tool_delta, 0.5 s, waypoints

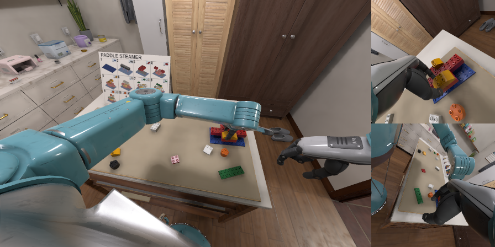R 285 315 136, 0 100 0, -80 0 59, 27, tips 15 18 124, 15 76 126, 6 44 74. L 179 423 340, -3 100 0, -11 -1 -99, 19, tips 15 -22 124, 15 -66 125, 6 -44 63. Base. Head 27 47. Camera 497, 0 73 68, 100 0 0

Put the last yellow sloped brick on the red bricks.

R500500500500500500499t500500500i500500500m500500499 L422517482501500551509t500505500i500491500m500501508 B500500500 E499500
